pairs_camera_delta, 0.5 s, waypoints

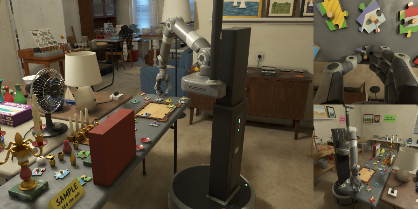R 57 -102 2291, 2 94 33, -93 -10 34, 21, tips 0 -23 176, 30 22 178, 0 21 178, -30 22 178. Base. Camera 722, -2 -94 -34

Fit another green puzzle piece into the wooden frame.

position x=+0 y=+7 z=+2 rotation rx=+0.1 ry=+0.0 rz=+0.1 grip=-12 thumb thumb_x=+0 thumb_y=+6 thumb_z=+0 index index_x=+0 index_y=-8 index_z=+0 middle middle_x=+0 middle_y=-7 middle_z=+0 ring ring_x=+0 ring_y=-8 ring_z=+0
